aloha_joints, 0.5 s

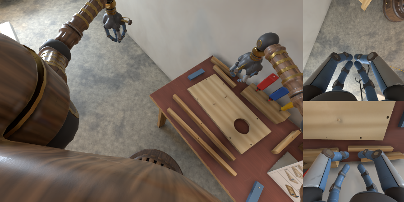R joints 34 61 -78 69 52 -87 21, 837 -262 117, 10 -7 -99, 98 19 9, 46, tips 0 -33 179, 32 0 179, 0 33 179, -32 0 179. L joints 58 62 -68 70 56 -98 54, 748 566 184, 0 0 -100, -64 -76 0, 14, tips 0 17 179, 17 0 179, 0 -17 179, -17 0 179. Torso joints 453. Base. Camera 96 28 877, 40 18 -90, 41 -91 0
[1.006, 1.086, -1.195, 1.214, 0.984, -1.708, 0.942, 0.07, 0.000, 0.017, 0.179, 0.017, 0.000, 0.179, 0.000, -0.017, 0.179, -0.017, 0.000, 0.179, 0.593, 1.067, -1.354, 1.198, 0.910, -1.516, 0.364, 0.24, 0.000, -0.033, 0.179, 0.032, 0.000, 0.179, 0.000, 0.033, 0.179, -0.032, 0.000, 0.179, 0.453, 0.000, 0.000, 0.000]

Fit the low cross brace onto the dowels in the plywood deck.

[1.005, 1.086, -1.195, 1.213, 0.985, -1.708, 0.942, 0.07, 0.000, 0.016, 0.179, 0.017, 0.000, 0.179, 0.000, -0.016, 0.179, -0.017, 0.000, 0.179, 0.587, 1.063, -1.358, 1.186, 0.897, -1.500, 0.366, 0.24, 0.000, -0.033, 0.179, 0.033, 0.000, 0.179, 0.000, 0.033, 0.179, -0.033, 0.000, 0.179, 0.453, 0.000, 0.000, 0.000]
